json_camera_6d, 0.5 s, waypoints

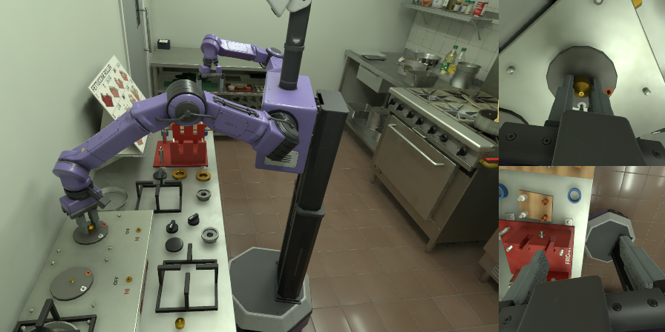R -187 -354 1456, -9 83 55, 90 -16 40, 94. L -468 177 900, -9 83 54, 60 -39 70, 23. Base. Camera 771, 9 -83 -55
{"right": {"position": [-0.187, -0.354, 1.456], "rotation": [-0.421, -0.530, 0.736, 0.902, -0.161, 0.400], "gripper": 0.094}, "left": {"position": [-0.468, 0.177, 0.900], "rotation": [-0.797, -0.387, 0.464, 0.597, -0.394, 0.699], "gripper": 0.023}, "base": [0.000, 0.000, 0.000]}

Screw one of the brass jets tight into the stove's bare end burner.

{"right": {"position": [-0.188, -0.353, 1.456], "rotation": [-0.421, -0.530, 0.736, 0.902, -0.162, 0.400], "gripper": 0.094}, "left": {"position": [-0.469, 0.177, 0.902], "rotation": [0.300, -0.503, 0.810, 0.950, 0.233, -0.207], "gripper": 0.000}, "base": [0.000, 0.000, 0.000]}
